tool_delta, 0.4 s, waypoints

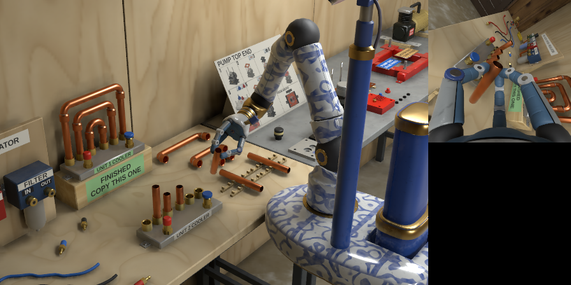R 2 885 1636, -59 31 -74, -79 -40 46, 11, tips 0 -28 146, 4 4 146, -6 3 145. Base. Camera 1053, 0 47 88, 100 0 0

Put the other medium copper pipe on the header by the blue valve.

R510531580474524543509t500524489i473483475m526485478 B500500500
